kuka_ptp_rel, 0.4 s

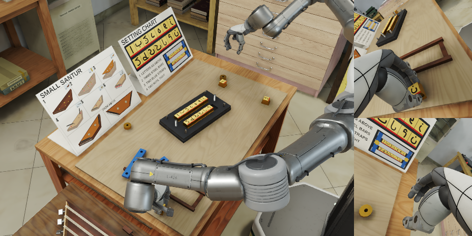R joints 82 73 -87 129 51 -77 99, 623 -256 963, 0 -1 -100, 96 -29 0, 40, tips 14 23 134, 26 79 135, 7 79 135, -11 43 71. L joints 71 92 -94 80 148 -65 -96, 511 576 860, 0 0 -100, -22 98 0, 21, tips 15 -31 134, 25 -68 136, 7 -69 135, -11 -43 69. Torso joints 660. Base. Camera 163 1063 1843, 36 -62 -70, -86 -50 0

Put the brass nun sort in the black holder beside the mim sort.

R: PTP_REL {A1 -0.04, A2 0.14, A3 0.01, A4 0.13, A5 -0.06, A6 0.04, A7 0.03}
R: GRIP(40.6)
L: PTP_REL {A1 2.37, A2 2.57, A3 1.15, A4 2.94, A5 -1.60, A6 -0.96, A7 3.58}
L: GRIP(5.8)
L: SET_thumb({thumb_x 0.2, thumb_y -1.2, thumb_z -0.1})
L: SET_index({index_x -0.5, index_y 2.6, index_z -0.8})
L: SET_middle({middle_x 0.0, middle_y 1.8, middle_z -0.5})
L: SET_ring({ring_x 0.0, ring_y -0.1, ring_z -3.7})
